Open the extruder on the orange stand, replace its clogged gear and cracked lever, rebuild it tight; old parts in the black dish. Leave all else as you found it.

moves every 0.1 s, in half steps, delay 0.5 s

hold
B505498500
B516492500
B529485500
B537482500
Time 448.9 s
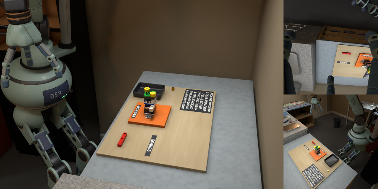C529 R417588451501600499562500579142t500418647i571541647m429541647e396518535

B536483500
B525488500
B510495500
hold
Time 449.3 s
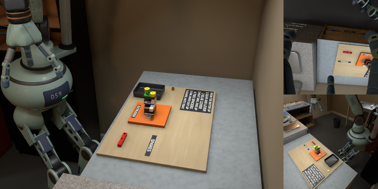C529 R419588448501600499562500579142t500418647i571541647m429541647e398518533

hold
hold
hold
hold
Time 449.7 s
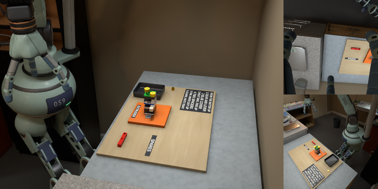C529 R427589432500600500562500579142t500418647i571541647m429541647e405518518

hold
hold
hold
hold
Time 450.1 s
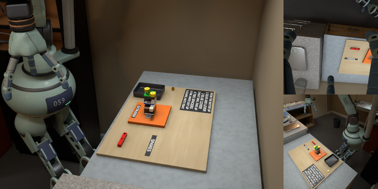C529 R426588434501600499562500579142t500418647i571541647m429541647e405518518

hold
hold
hold
hold
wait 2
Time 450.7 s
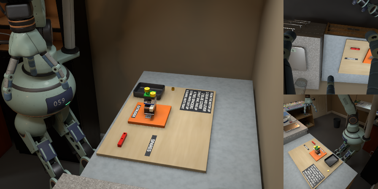C529 R426588434501600499562500579142t500418647i571541647m429541647e405518518

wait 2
R509494508500506500500t500507500i494497500m506497500
R520488520500514500500t500512500i490494500m510494500
R538490538500520500500t500511500i490494500m510494500
R554498553500524500500t500509499i491495499m509495499
R567504566500528500500t500506500i491495500m509495500
R573508572500532500500t500505500i490495500m510495500
R575510576500534500500t500505500i490494500m510494500
R575512576503536499500t500507500i490494500m510494500
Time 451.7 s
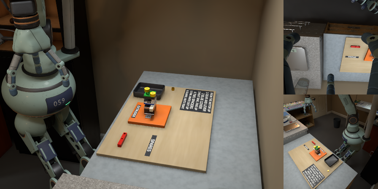C529 R429587437501600499567500574129t500428647i563536647m437536647e405517520

R576516574503536499500t500508500i490494500m510494500
R576518571500536500500t500508500i490494500m510494500
R572518569500536500500t500508500i490494500m510494500
R571520571501536498500t500509500i490494500m510494500
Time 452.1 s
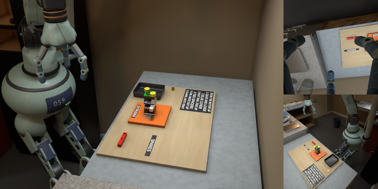C529 R444588451500600499582501557106t500436647i551530647m449530647e408513529

R571522571501536498500t500509500i489494500m511494500
R572524569501536498500t500511500i489494500m511494500
R570526568501536498500t500512500i489494500m511494500
R570528568501536498500t500512500i495497500m505497500
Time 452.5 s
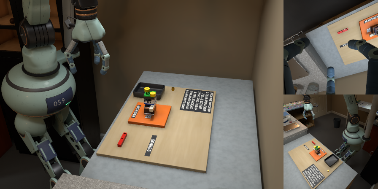C529 R461591467500600499595501533081t500446647i539523647m461523647e410511536

R569532570501536498500t500513500i495497500m505497500
R570536568500536500500t500513500
R570542568500534500500t500504498i492495497m508495497
R567546566501532498500t500513494i481489490m519489490
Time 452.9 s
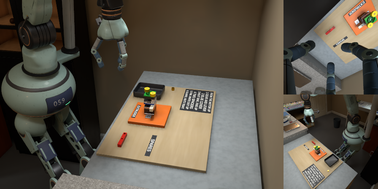C529 R477597483500600499600500505053t500458647i527516647m473516647e414511540

R556550554501528498500t500505499i495497498m505497498
R545552545501524498500t500511497i491495495m509495495
R528546527501518498500t500496503i511506505m489506505
R511534512501512498500
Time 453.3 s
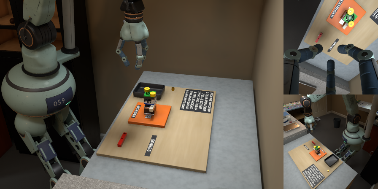C529 R490603497499600499598500481035t500472647i521512647m479512647e421513541

R504518505
R502506501500502500500
hold
hold
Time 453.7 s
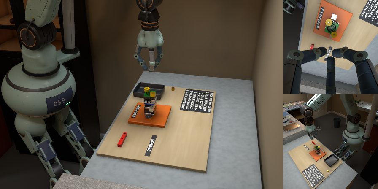C529 R504615510500600500591500459009t500484643i509505641m491505641e430518542

R498500499500518500500
R500504500500538500500
R499510502498560499500
R501516503498580499500
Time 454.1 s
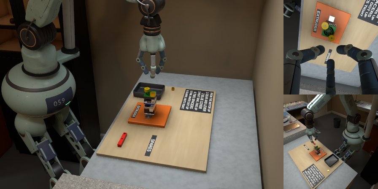C529 R505619511500600500589500455029t500477646i520511646m480511646e433519541

R501518503500592500500
R499522502500596500500
R500522500498596499500
R502522501499596497500
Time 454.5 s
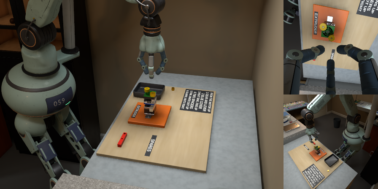C529 R505620511500600500578500438030t500477646i520511646m480511646e433519541

R501524503501598498500
R500526500500596500500
R500528500500594500500
R499530502500586500500
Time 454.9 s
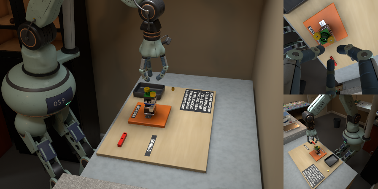C529 R505623512500600500528500404030t500477646i520511646m480511646e434520541

R499526502500566500500
R500520500498544499500
R500512500498522499500
R500504500500506500500
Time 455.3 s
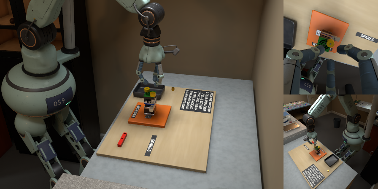C529 R505629512501600500449501414030t500477646i520511646m480511646e436522540

R500500500
hold
hold
R502504501t500504499i495497498m505497498
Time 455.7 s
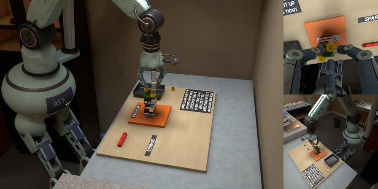C529 R505635512501600500417501444030t500477646i520511646m480511646e438523539

R502508501t500500501i499500500m500501500
R502512501t500505498i493496497m507496497
R500512500t500499500i502501501m499501501
R500510500
R500510500
R500512500t500499501m498501501
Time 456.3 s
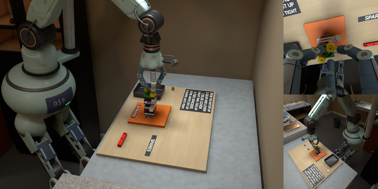C529 R505635512501600500417501444028t500478646i519511646m481511646e438524539

R500512500
R500510500
R500508500
R500508500
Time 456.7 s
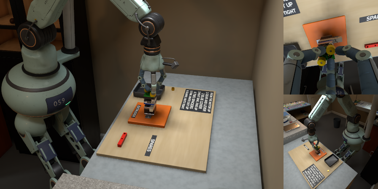C529 R506638512501600500417501444025t500479646i518510646m483510646e439525539

R500506500
R500504500
R500504500
R500500500
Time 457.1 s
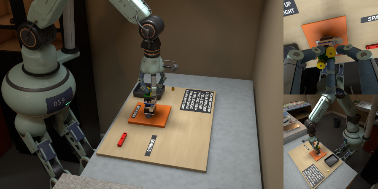C529 R506640512501600500417501444028t500478647i519511646m481511647e440526538

hold
hold
hold
hold
hold
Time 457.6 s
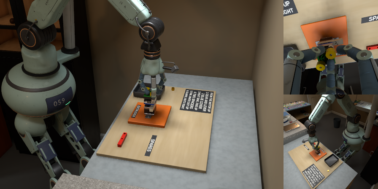C529 R506641512501600500417501444028t500478647i519511646m481511647e441526538

Rt500501500i499500500m501499500
R500498500t500505500i496498500m504497500
Rt500505500
R500498500t500505500i496498500m504498500
Rt500505500i496498500m505498500
R500500500499498502500t500500499i500499500m505498500
R500500500499492502500t500504498i496498498m504498498
R500500500500482500500t500508496i491495495m509495494
R500500500500468500500t500509496i490494495m509495494
R500500500500434500500
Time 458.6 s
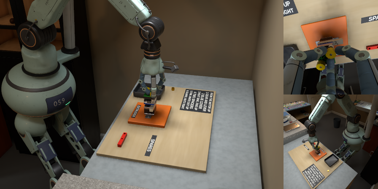C529 R506641512501600500417501444020t500482647i516509647m485509647e441526538

R500498500500400500500
R500498500500386500500i491493495m511495495
R500498500500382500500t500509496i489492494m512494494
R502498501502384501500t500510495i488491493m513493493
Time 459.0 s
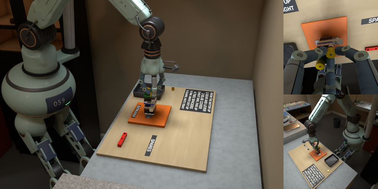C529 R506641512500600500421500438017t500483647i515509646m486508647e441526538

R502498501502382501500t500511495m514493492
R499498502500382500500
R499498502500382500500
R501498503500384500500
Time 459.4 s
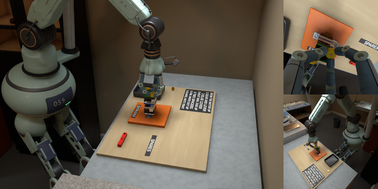C529 R506641512501600499476499403017t500484646i514509646m486508646e441526538

R501498503500384500500
R501498503500384500500
R499498502502384501500
R499498502501384503500
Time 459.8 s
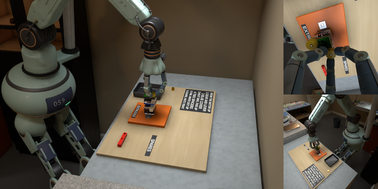C529 R506641512501600499560499420016t500485646i514509646m486508646e441526538

R499498502499386502500
R499498502500384500500
R499498502500384500500
R499498502500382500500
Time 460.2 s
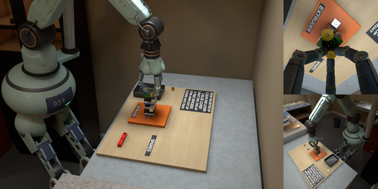C529 R506641512501600499600499496016t500484646i514509646m486508646e440526538

R499498502500382500500
R499498502502382501500
R497498501499384502500
R497498501500384500500
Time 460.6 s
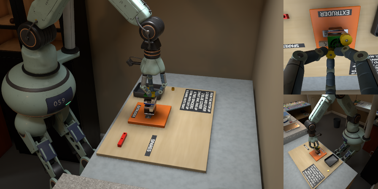C529 R506641512501600499567500574016t500484646i514509646m486508646e441526538

R497498501500392500500
R497498501500432500500
R497498501500476500500
hold
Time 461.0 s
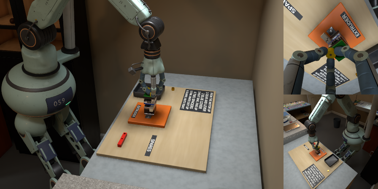C529 R506641512501600500483500599016t500484646i514508646m486508646e441526538

hold
R497498501500504500500t500508496i491494495m511495494
R497498501500508500500t500503499i497498499m504498499
R498498499499518502500t500499500i501501500m499501500
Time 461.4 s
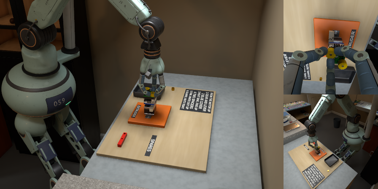C529 R506641512501600500422501563016t500484646i514508646m486508646e440526538

R498498499499534502500t500497500i503502500m497502500
R500500500500566500500t500497500
R500500500501596498500
R500500500500612500500
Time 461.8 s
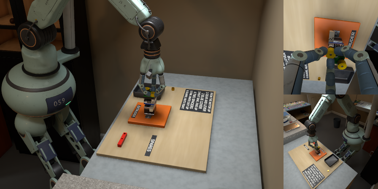C529 R506641512501600500422501562017t500483647i514508646m486508646e440526538

R500500500500614500500i501501500m499501500
R500500500500614500500t500499499
R500500500500612500500m499501500
R500500500500612500500t500499500
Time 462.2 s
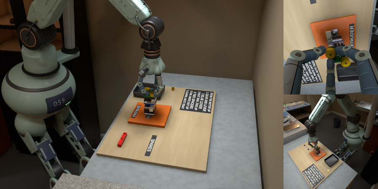C529 R506641512501600499450501587023t500480647i517510646m483509646e440526538

R499500502500614500500
R500500500500610500500
R500500500500612500500
R500500500500614500500
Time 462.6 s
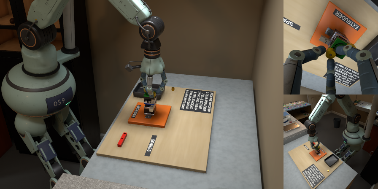C529 R505640512501600499533500594025t500479646i518510646m482510646e440526538

R500500500498612499500
R500500500498612499500
R500500500500612500500
R498500499501612498500
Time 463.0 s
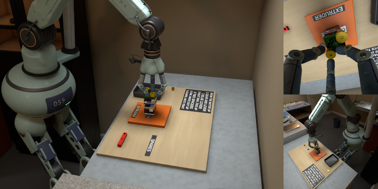C529 R505641512500600500593500536026t500478647i518511646m482511646e441526538

R498500499498612499500
R500500500500612500500
R502500501500612500500
R500500500500612500500
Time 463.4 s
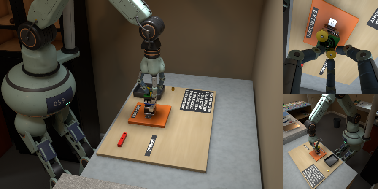C529 R505641512500600499588499453026t500478647i518511646m482511646e440526538

R500500500498610499500
R500500500498612499500
R500500500500614500500
R500500500500614500500
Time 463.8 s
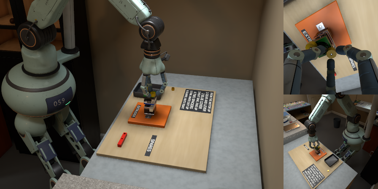C529 R505641512500600500522500402026t500478647i518511646m482511646e440526538

R500500500498610499500
R500500500498610499500
R499500502500606500500
R500500500500564500500
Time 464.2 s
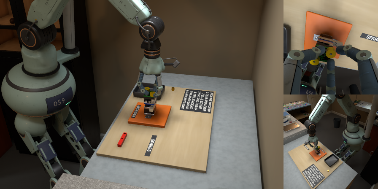C529 R505641512500600500441500419026t500478647i518511646m482511646e440526538

R500500500500522500500
hold
hold
R500500500500496500500t500505500i497498501m503498501
